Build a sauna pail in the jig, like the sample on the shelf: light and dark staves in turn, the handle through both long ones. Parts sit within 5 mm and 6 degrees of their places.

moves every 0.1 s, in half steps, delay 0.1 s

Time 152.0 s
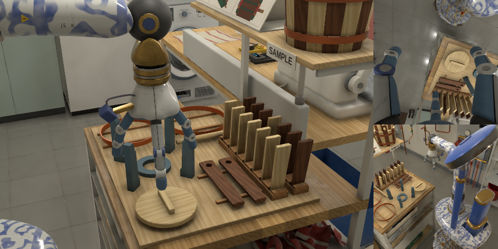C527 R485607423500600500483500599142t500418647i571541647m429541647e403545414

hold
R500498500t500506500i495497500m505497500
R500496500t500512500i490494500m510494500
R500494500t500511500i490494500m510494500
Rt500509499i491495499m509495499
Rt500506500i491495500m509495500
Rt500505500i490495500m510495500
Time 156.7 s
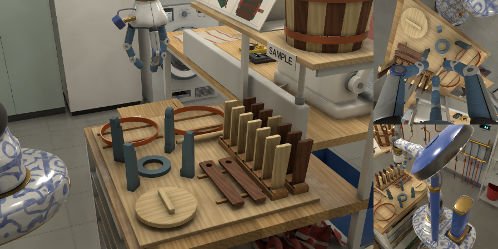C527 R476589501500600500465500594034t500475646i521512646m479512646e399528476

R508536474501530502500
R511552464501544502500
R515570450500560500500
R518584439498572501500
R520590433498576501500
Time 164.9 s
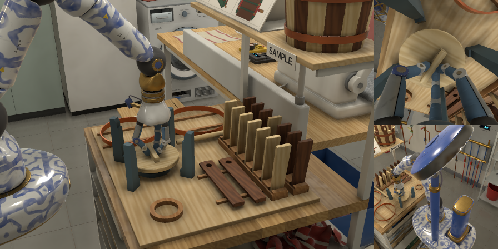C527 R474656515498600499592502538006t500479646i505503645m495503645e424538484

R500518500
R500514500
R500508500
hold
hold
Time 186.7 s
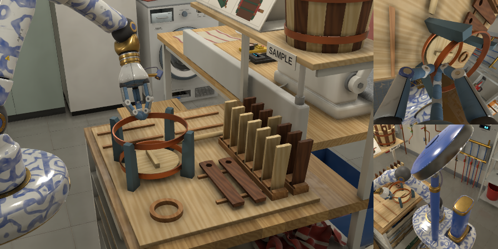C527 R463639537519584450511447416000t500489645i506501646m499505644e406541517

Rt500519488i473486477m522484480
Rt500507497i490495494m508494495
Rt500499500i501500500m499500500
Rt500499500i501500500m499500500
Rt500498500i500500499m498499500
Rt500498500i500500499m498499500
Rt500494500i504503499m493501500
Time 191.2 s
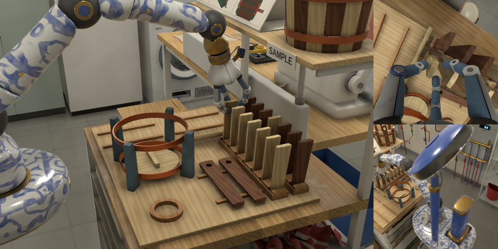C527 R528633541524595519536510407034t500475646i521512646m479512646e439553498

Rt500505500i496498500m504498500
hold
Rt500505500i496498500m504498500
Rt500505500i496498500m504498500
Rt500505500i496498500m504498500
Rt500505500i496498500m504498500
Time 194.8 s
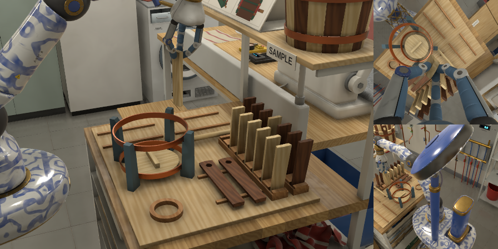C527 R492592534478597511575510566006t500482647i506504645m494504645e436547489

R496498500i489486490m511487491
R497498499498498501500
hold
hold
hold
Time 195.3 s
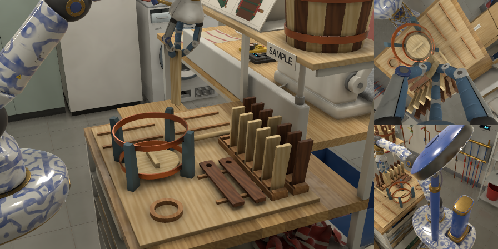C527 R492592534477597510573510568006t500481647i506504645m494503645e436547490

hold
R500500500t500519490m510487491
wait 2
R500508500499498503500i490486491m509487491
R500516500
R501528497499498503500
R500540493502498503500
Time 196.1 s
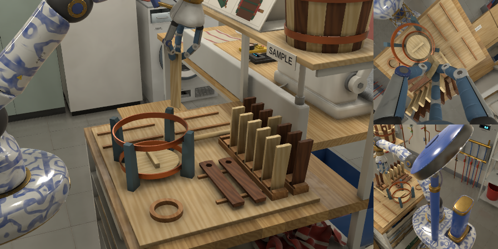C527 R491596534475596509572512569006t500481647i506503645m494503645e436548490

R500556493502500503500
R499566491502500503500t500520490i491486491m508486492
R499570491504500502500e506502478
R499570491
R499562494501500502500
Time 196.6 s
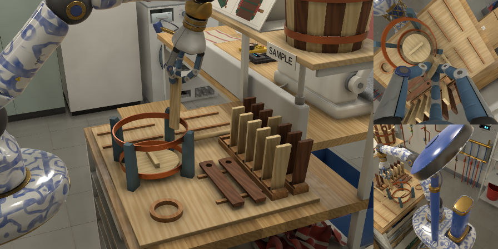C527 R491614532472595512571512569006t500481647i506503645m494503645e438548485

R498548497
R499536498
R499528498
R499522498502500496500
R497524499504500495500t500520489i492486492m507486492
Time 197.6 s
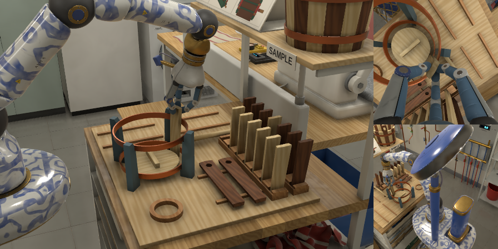C527 R490633531473595513571511570006t500481647i506503645m494503645e440550484

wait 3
Rt500516492i494490494m506490495
Rt500506498i498496499m502496499
Rt500499500i501500500m499500500
Rt500499500i501500500m499501500
Rt500499500i502501500m498501500
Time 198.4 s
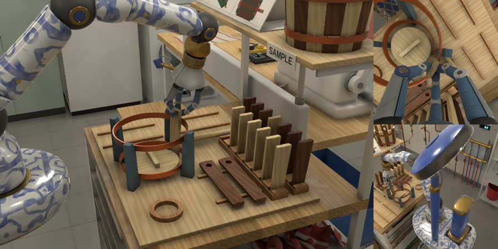C527 R490633531472595513571511570009t500479647i507504646m493504646e440550484

Rt500498500i502501500m498501500
Rt500495500i507504500m493504500
Rt500491499i513508500m487507500
Rt500494500i512507501m488507501
Rt500499500
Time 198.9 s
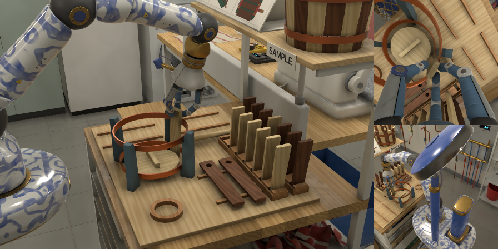C527 R490633531472595513571511570027t500472647i516509646m484509645e440550484

R500496500t500503500
R503484501t500504500
R504470500
R511468499501492495500
R519472496502480487500
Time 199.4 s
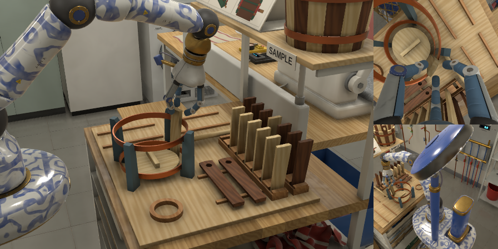C527 R491629531473595513570510570034t500475647i521512647m479512646e439549484

R532480496503460477500
R547488494506442467500
R562498495507430457500
R571504496507424452500
R575508498505422453500
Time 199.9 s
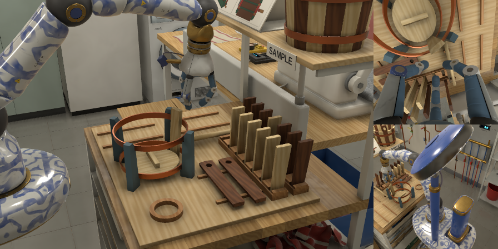C527 R505626530496599510528491596034t500475647i521512647m479512646e438548482

R573512499505424456500
R562512499505436460500
R549512502504452467500
R546516508502472480500
R545520514500490493500
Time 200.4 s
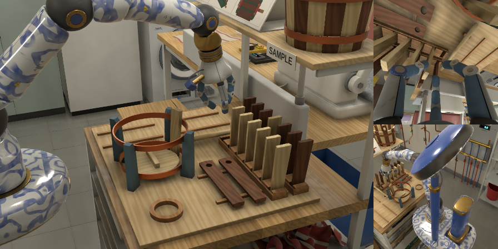C527 R522629530522596520466488593034t500475647i521512647m479512646e441551477

R536518514501496497500
R524512509
R515506505
R509504504
R505502501
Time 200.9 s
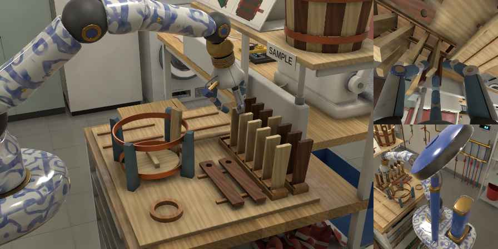C527 R530632533523595521463489592034t500475647i521512647m479512646e447557479

hold
hold
R500500500
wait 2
Rt500505500i496497500m504498500
hold
Rt500506500i496497500m504498500
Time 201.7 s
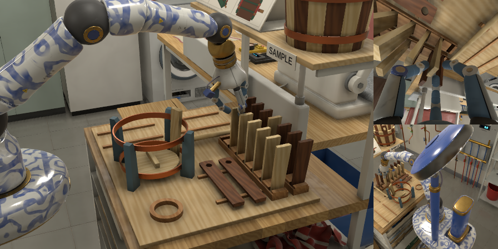C527 R531633533523595521463489592028t500479647i519511647m481511646e447557480

Rt500506500i495498500m504498500
Rt500505500i495498500m504498500
Rt500506500i495498500m504498500
Rt500500499i500499500m504497500
Rt500500499m504497500
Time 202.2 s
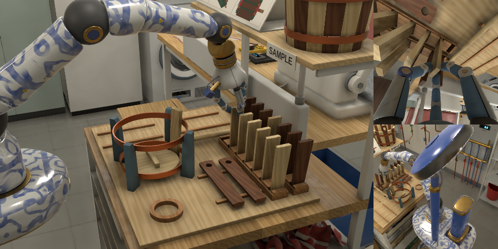C527 R531633533523595521463489592018t500484647i514509647m486510647e447557480

Rm505496499
Rm502498500
Rt500507497i491495496m506495496
Rt500513494i484490491m513491492
Rt500518491i480488487m518488487
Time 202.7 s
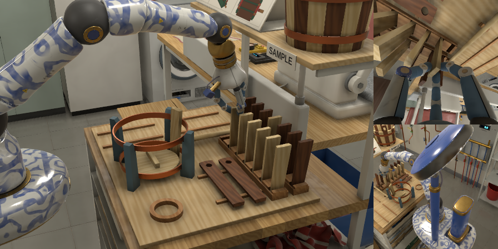C527 R531633533523595521463489592010t500484646i509507645m491507645e447557480

Ri487489491m515489489
R500492500t500518491i491490493m511489491
R502478499t500517491i491489493m510488491
R497466495m510487492
R488460491500502500500
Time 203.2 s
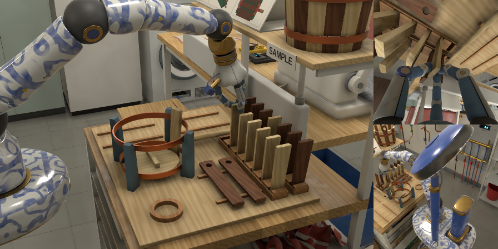C527 R531629533523595521463489592007t500484646i506507644m494507644e446556479

R473456481499504498500i492488494m509487492
R455452470498508497500
R439442459496514498500
R428432451497518495500i493487494m508486492
R423426445497520495500
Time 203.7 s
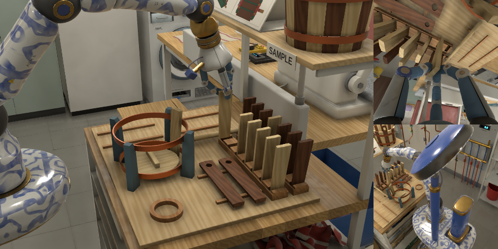C527 R518614524529594517473492596006t500484646i506506644m494506644e429540475

R416426442498520497500
R412432440499518498500i495488494m508486492
R411440438500518500500
R406450436499518503500i487491490m514490489
R402464434501516506500
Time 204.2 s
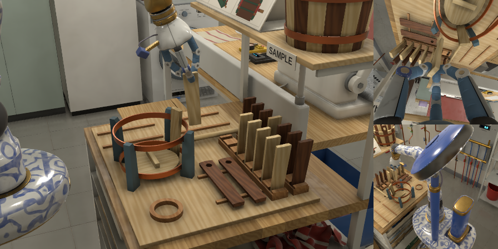C527 R494596506535593510490492599006t500483647i506505644m494505644e395527476

R405474435502514508500
R413482437501512509500
R432488449501508509500e437504534
R457492469501504506500
R479496484500502504500
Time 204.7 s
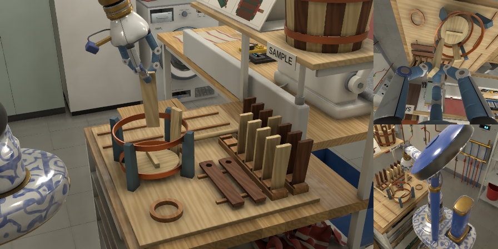C527 R473591492531595509500490600006t500483646i506506644m494506644e372527485

R491498492
R495500496
R497500499
R499498498
hold
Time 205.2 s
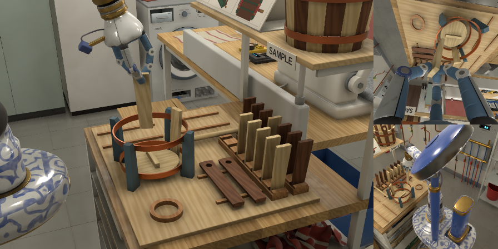C527 R472591490530595509501491600006t500483646i506506644m494506644e371527486

R500500500500502500500
R500500500i489490491m513489490
hold
hold
R502506499497502502500
R503516498492502502500
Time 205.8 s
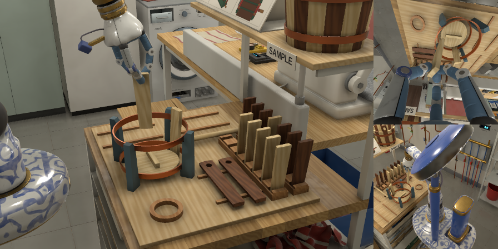C527 R471591490530595508502491600006t500483646i506506643m494506644e372527486

R502530499494502501500
R499542503
R499556505
R500566504
R500570504
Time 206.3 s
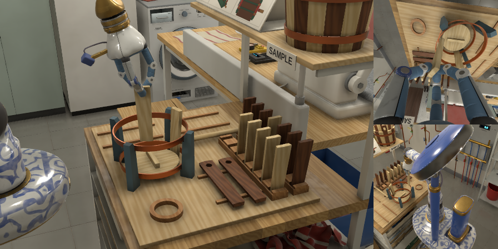C527 R472603491529596505503494600006t500483646i506506643m494506644e374526484

R499568505503500501500
R499560505
R500550504
R499536503
R498526501
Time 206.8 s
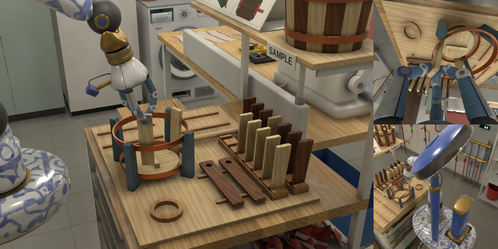C527 R472620492528596506503493600006t500483646i506506643m494506644e380526481

R500524500496500500500
R501526502493500500500
R502530503
R499532503
R498532501503500501500
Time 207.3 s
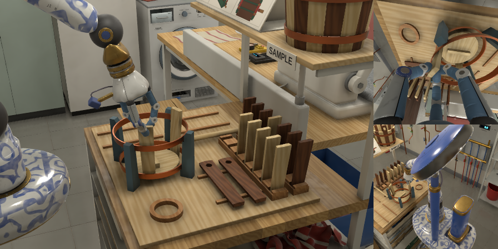C527 R472628493528596503503496600006t500483646i506506643m494506644e385526479

R498526501
R498514501
R500504500
hold
hold
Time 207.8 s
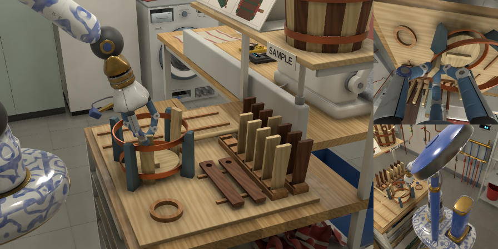C527 R471633493528596504503495600006t500483646i506506643m494506644e388526478

Rt500515493i490492493m511491492
Rt500506496i500497498m501497497
Rt500496499i512504502m489504501
Rt500492500i516506503m485506503
Rt500492501i517507504m483507504
Ri509505502m490505502
Rt500498500i503502500m496502500
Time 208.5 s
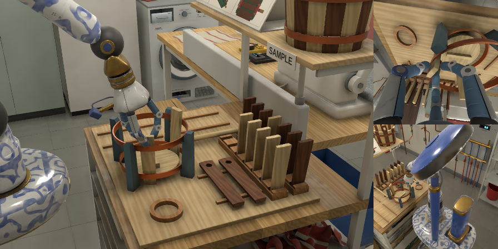C527 R472633493528596504503495600033t500475647i521512647m479512647e388526478

Rm500500499
R500492500i499499500m501499500
R499480498
R500470500503504501500
R501468502505512501500
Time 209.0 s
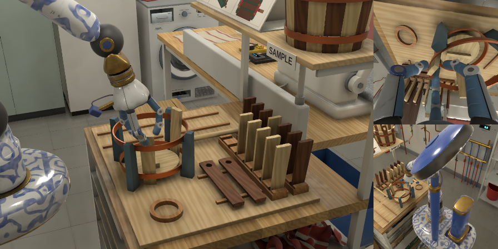C527 R471630493528596504503495600035t500475646i522512647m478512647e385526479

R514472508509524504500
R529478518517542509500
R545486530525558511500
R557492543530570513500
R564498551532576512500
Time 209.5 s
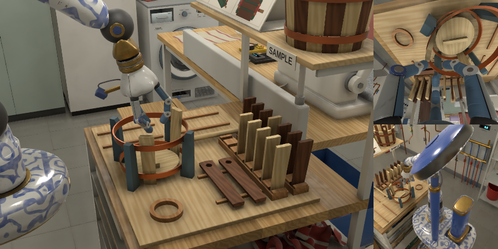C527 R479624498524597509541481589034t500474646i522512647m478512647e395527475

R568502554532578512500
R569504555533580513500
R569506555532580512500e571526491
R569508555532580512500
R570506557532582512500
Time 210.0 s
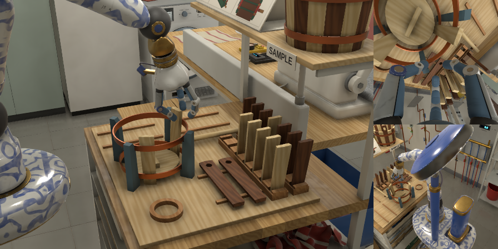C527 R497625514523595520592472528034t500475646i522512647m478512647e416533472

R570506557529582511500
R568508558529582511500
R568506558531580510500
R570506557531580510500
R566506555529580511500
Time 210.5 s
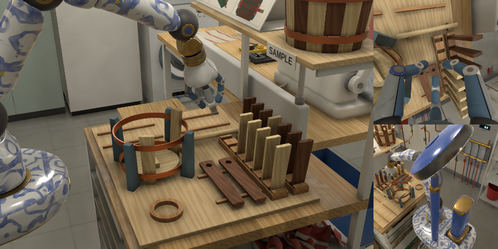C527 R517627530530592527585488448034t500474646i522512647m478512647e430542482

R562508552527576510500
R555508544525566507500
R547508533519552505500
R541510523513534502500
R541516520506516499500
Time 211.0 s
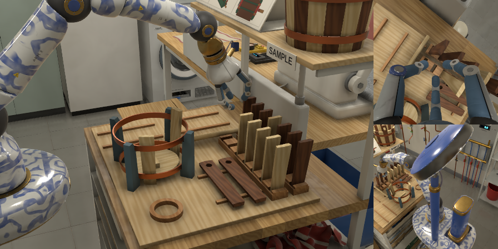C527 R532629542537589526540509409034t500474646i522512647m478512647e438551494

R537516516502506499500
R528512509
R517508506
R510504506
R506502503
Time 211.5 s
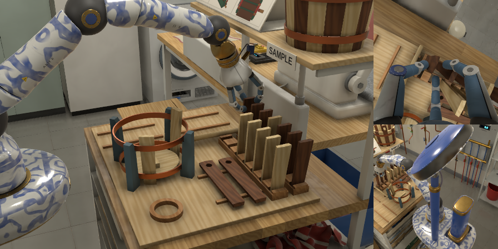C527 R540633545539589525536511407034t500474646i522512647m478512647e443558497

hold
R502500499
hold
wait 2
Rt500504500i496498500m504498500
hold
